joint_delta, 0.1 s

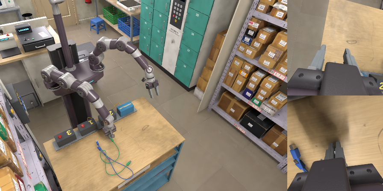R joints -21 88 -8 67 0 33 -154, 525 -12 14, -1 -1 -100, 8 100 -1, 7. L joints 31 31 32 73 42 25 -70, 559 415 257, 49 -4 -87, -6 -100 1, 50. Torso joints 872. Base. Camera 1327 -432 1358, -52 49 -70, 65 76 5

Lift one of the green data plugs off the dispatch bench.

R500455503539500503500493 L500499501500501500499500 B500500500
